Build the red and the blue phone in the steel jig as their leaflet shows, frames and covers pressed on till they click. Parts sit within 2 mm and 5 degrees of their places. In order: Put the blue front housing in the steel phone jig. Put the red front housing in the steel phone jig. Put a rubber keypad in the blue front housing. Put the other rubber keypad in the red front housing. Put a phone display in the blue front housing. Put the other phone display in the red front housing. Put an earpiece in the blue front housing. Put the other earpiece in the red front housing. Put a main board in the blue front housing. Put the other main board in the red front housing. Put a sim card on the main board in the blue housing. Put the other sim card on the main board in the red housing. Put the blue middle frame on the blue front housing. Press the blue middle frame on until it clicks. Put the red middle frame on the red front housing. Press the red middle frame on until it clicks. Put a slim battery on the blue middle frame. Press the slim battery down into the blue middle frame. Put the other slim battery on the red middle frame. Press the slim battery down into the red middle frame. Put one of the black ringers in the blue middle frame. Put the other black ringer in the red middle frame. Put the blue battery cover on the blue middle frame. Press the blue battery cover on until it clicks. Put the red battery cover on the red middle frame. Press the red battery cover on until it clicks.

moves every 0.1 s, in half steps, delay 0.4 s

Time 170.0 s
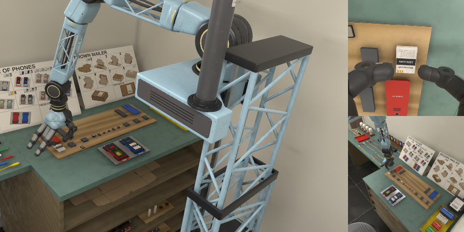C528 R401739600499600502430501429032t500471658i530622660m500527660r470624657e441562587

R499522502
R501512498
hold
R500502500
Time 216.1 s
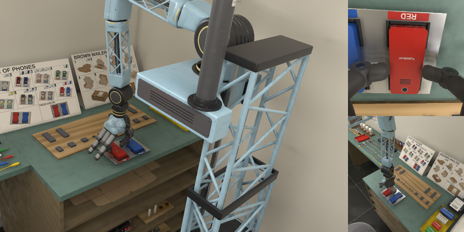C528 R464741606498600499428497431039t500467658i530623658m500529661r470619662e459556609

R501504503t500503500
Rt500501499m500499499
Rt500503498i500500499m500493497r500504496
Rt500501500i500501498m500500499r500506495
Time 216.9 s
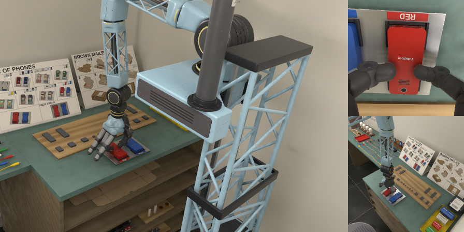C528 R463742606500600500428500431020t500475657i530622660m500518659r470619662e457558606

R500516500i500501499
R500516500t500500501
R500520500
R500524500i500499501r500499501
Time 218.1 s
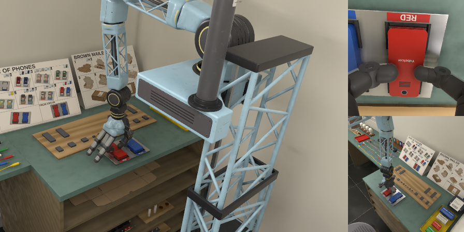C528 R464744606500600501427500431021t500477655i530623659m500521658r470621660e456560606

R504422500m500515506
R510412503i500503497m500509503
R518400505r500501499
R537398507
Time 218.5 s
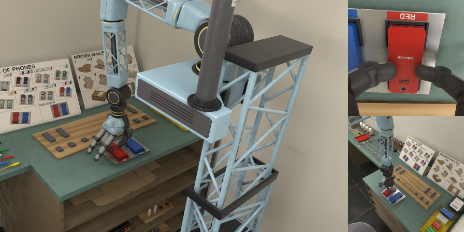C528 R463739606500600500428500431034t500471661i530622659m500528664r470623659e457552605

R553410511i500504496
R558448514
R553486511t500499500e538486526
R533504506e522504522
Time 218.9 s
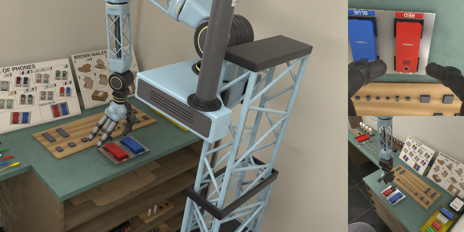C528 R466719606499600500428500431058t500459667i530622659m500540669r470624657e464532604

hold
hold
hold
hold
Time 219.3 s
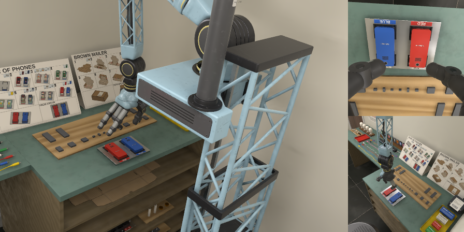C528 R477710609500600500428500431059t500457667i530622659m500540669r470625657e472526609

hold
hold
hold
hold
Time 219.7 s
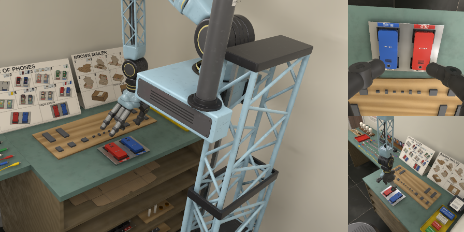C528 R478711609500600500428500431060t500457667i530622659m500540669r470625657e472526609

hold
hold
hold
hold
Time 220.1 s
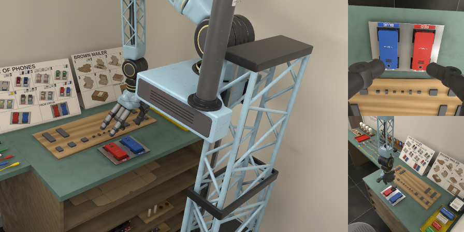C528 R478711609500600500428500431060t500457667i530622659m500540669r470625657e472526609

hold
hold
hold
hold
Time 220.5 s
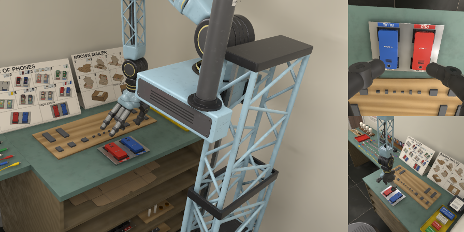C528 R478711609500600500428500431060t500457667i530622659m500540669r470625657e472526609

done
